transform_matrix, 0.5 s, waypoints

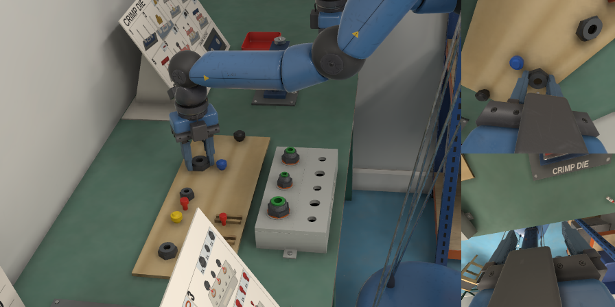R 315 -159 130, 0 0 -100, 0 -100 0, 94. L 577 121 15, 0 0 -100, 86 50 0, 38. Base. Camera 181 1307 857, 22 -80 -55, -97 -21 -8
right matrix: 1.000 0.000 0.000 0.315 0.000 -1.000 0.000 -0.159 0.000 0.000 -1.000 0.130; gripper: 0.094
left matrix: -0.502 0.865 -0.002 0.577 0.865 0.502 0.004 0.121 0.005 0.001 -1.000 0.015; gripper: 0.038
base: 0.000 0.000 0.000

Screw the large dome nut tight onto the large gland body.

right matrix: 1.000 0.000 0.000 0.315 0.000 -1.000 -0.001 -0.159 0.000 0.001 -1.000 0.130
left matrix: -0.500 0.866 0.001 0.575 0.866 0.500 0.004 0.122 0.003 0.003 -1.000 0.047; gripper: 0.000
